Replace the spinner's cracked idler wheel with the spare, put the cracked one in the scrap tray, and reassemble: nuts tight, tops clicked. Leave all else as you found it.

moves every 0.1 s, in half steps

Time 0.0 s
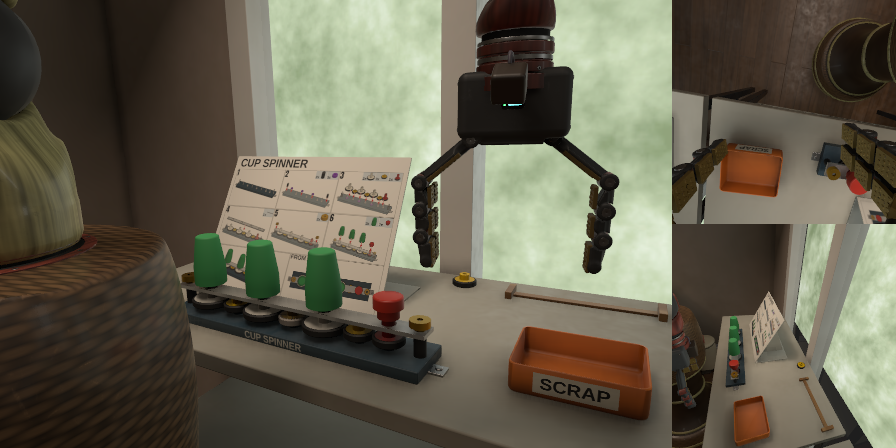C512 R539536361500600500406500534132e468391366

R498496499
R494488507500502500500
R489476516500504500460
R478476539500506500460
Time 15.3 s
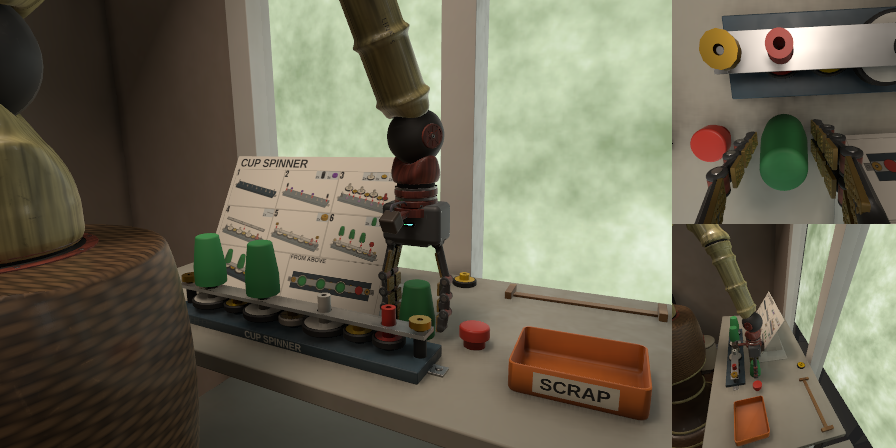C512 R529576429500600500416500554068e484416406

hold
R498474499
R498448499
R498418499
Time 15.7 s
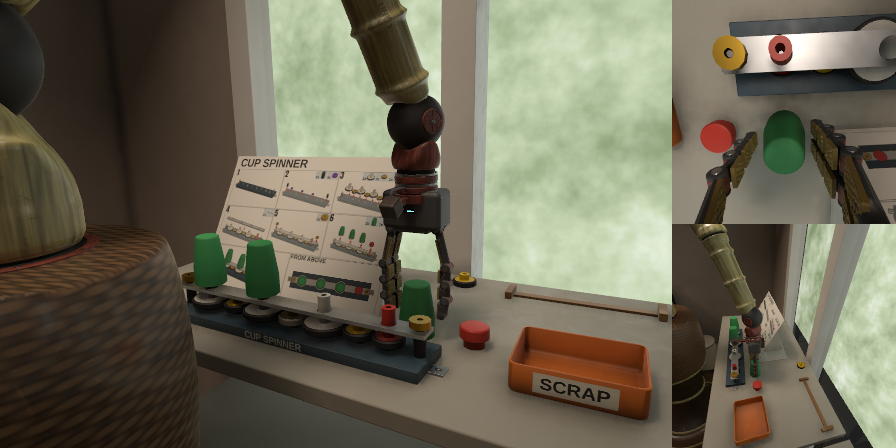C512 R529569429500600500416500554068e481412404

R496402499
R493392502
R482394503
R458408506
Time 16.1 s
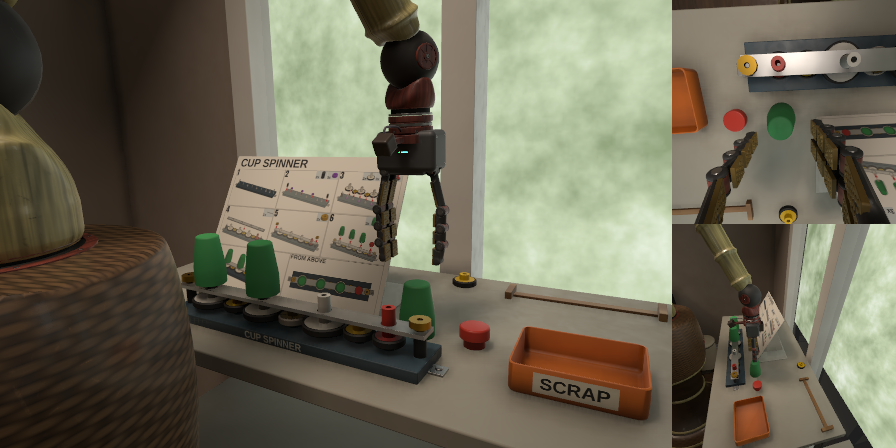C512 R526547430501600500416501554068e469399399

R430428511499500502500
R408456514
R395480517
R391494516
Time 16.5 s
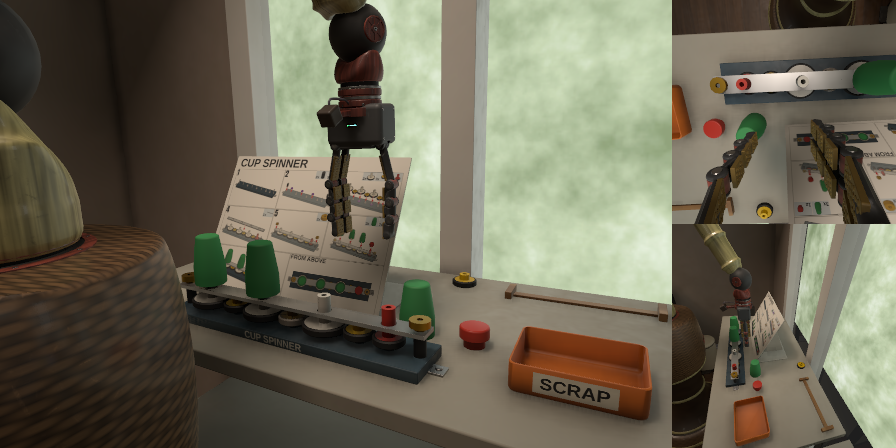C512 R506540433501600500416501554068e454390397

R393496516
R391498516
R391498516
R391496516
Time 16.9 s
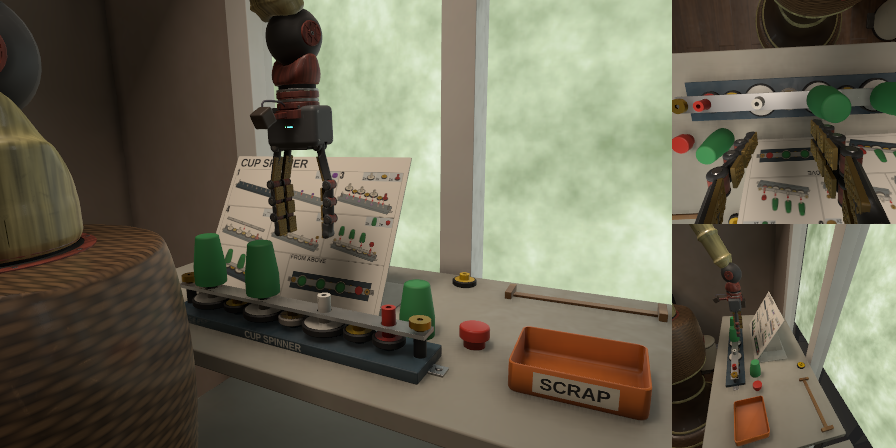C512 R484540437501600500416501554068e442386396

R395498515
R415498512
R441498510
R472498504
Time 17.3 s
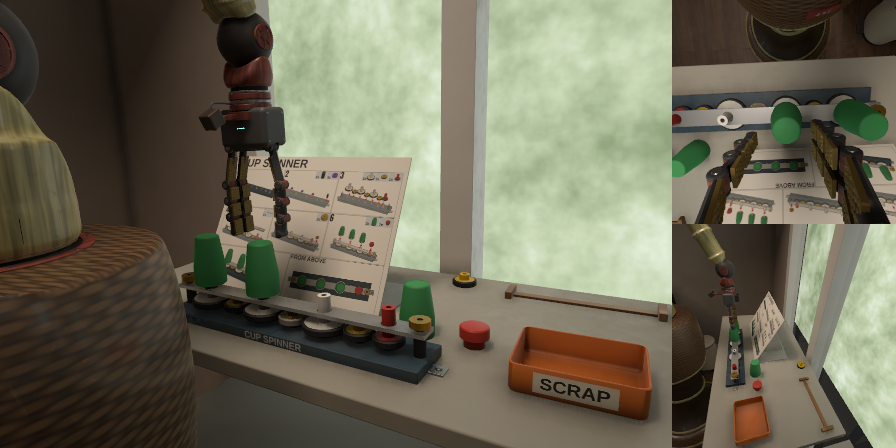C512 R468540439501600499416501554068e433384395

hold
R501498498
hold
hold
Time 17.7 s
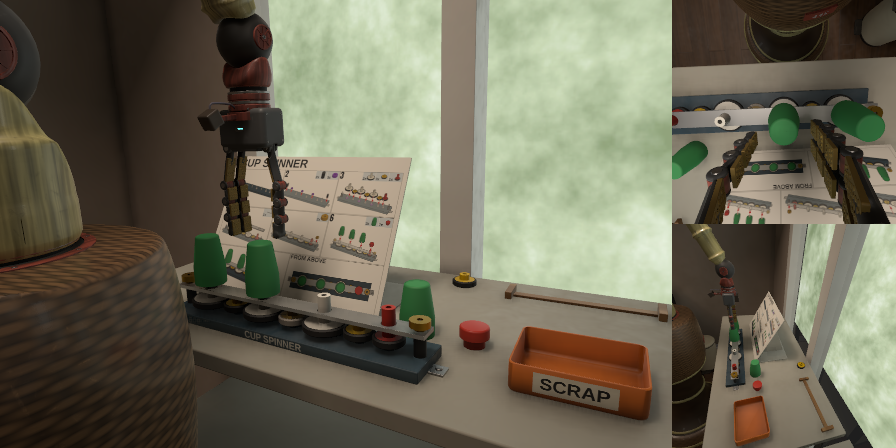C512 R468540439500600500416500554068e432384395

hold
hold
R501498498
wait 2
R499514496
R499534496
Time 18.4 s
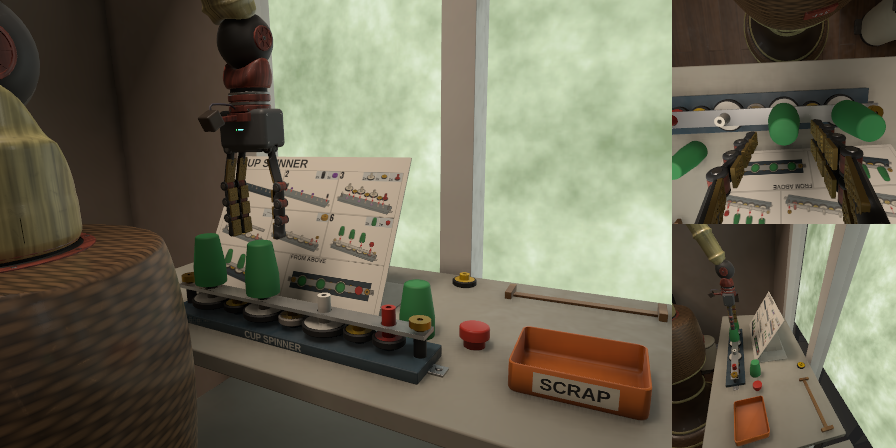C512 R468541439500600500416500554068e433384396

R499558496
R499570498e546538557
R499564498e542534550
R501546498e531528536
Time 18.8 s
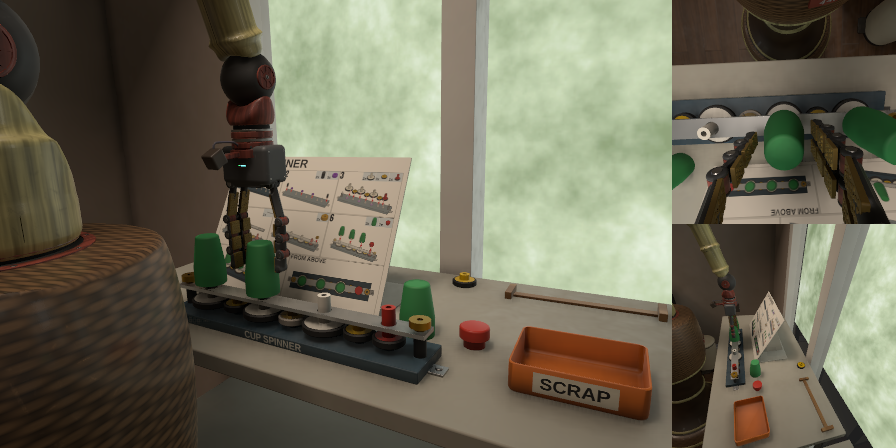C512 R468555439500600499416500554068e442391406

R499530496
R497516495502500501476
R499508498
hold
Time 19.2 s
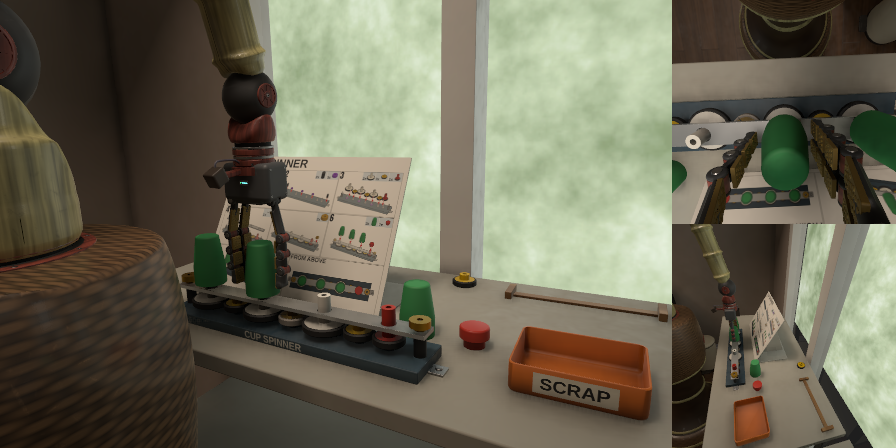C512 R467560439499600500416500554068e445394409

hold
hold
hold
hold
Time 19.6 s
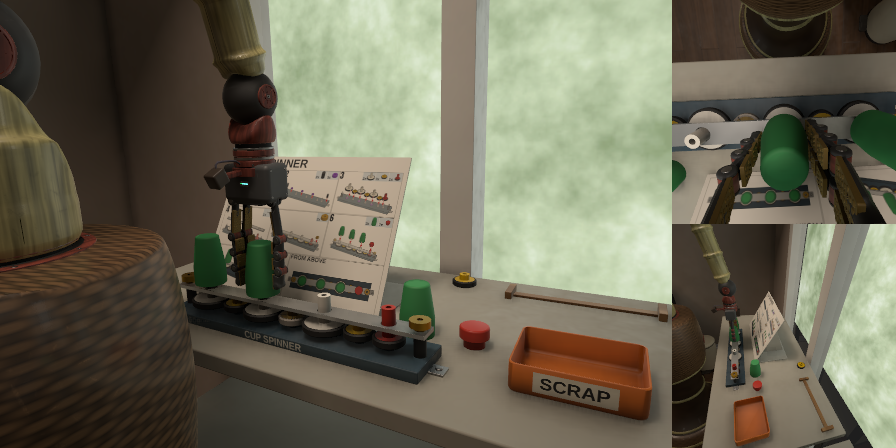C512 R468560439499600500416499554055e445394409

hold
hold
R499490498
R499484498
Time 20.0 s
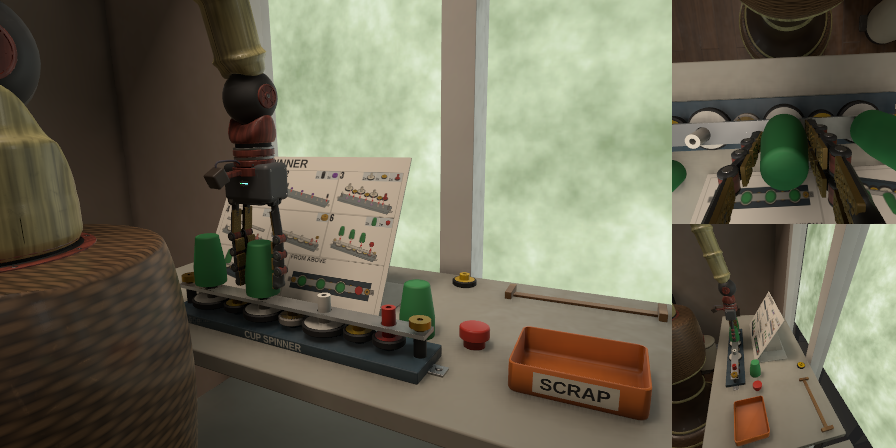C512 R468560439500600500416500554054e444394409

R499480498
R499480498
R501480498
R500476500
